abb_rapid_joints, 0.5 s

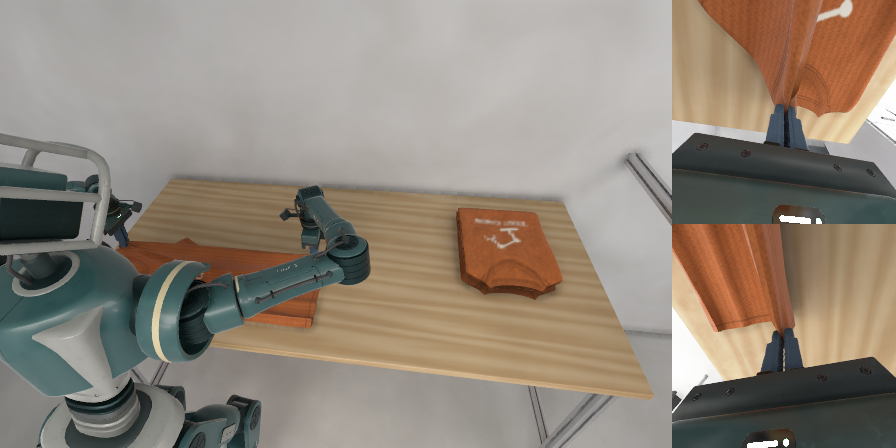R joints 93 62 -103 95 -88 83 -60, 458 -352 917, -7 0 -100, 100 4 -7, 4. L joints 94 56 -105 105 -88 81 -41, 435 272 916, -7 0 -100, -100 -3 7, 4. Torso joints 403. Base. Camera -308 -576 1751, 73 15 -67, 17 -99 -4
T_ROB_R: MoveAbsJ [92.7,61.9,-103.3,94.7,-87.5,82.5,-60.3], vmax, fine, tool0;
T_ROB_R: g_MoveTo 4.3;
T_ROB_L: MoveAbsJ [93.6,56.3,-104.6,104.6,-88.1,81.1,-41.0], vmax, fine, tool0;
T_ROB_L: g_MoveTo 3.7;
Set_torso [402.7];
Set_base [0.0,0.0,0.0];

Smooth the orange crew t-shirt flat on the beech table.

T_ROB_R: MoveAbsJ [96.1,66.3,-101.9,101.5,-86.1,88.2,-57.9], vmax, fine, tool0;
T_ROB_R: g_MoveTo 5.6;
T_ROB_L: MoveAbsJ [96.8,60.1,-102.9,111.3,-85.3,85.9,-37.9], vmax, fine, tool0;
T_ROB_L: g_MoveTo 0.0;
Set_base [-0.2,0.1,0.0];
